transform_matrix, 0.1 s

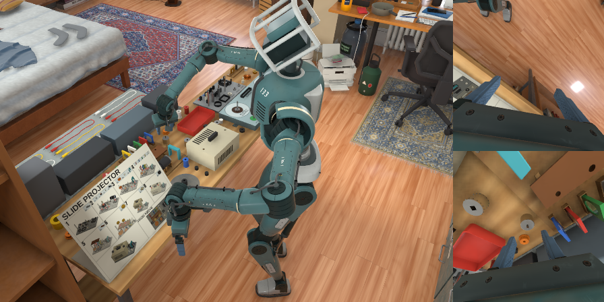R 562 -189 78, 16 -28 -95, 87 49 1, 52. L 390 468 150, 0 0 -100, 1 100 0, 110. Base. Camera 218 1213 1201, 3 -75 -67, -100 -3 -1
right matrix: -0.460 0.873 0.161 0.562 0.828 0.488 -0.278 -0.189 -0.321 0.005 -0.947 0.078; gripper: 0.052
left matrix: -1.000 0.010 0.000 0.390 0.010 1.000 -0.004 0.468 0.000 -0.004 -1.000 0.150; gripper: 0.110
base: 0.000 0.000 0.000

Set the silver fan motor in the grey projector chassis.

right matrix: -0.471 0.866 0.169 0.562 0.816 0.500 -0.289 -0.189 -0.335 0.001 -0.942 0.072
left matrix: -1.000 0.011 0.000 0.390 0.011 1.000 -0.004 0.467 0.000 -0.004 -1.000 0.150
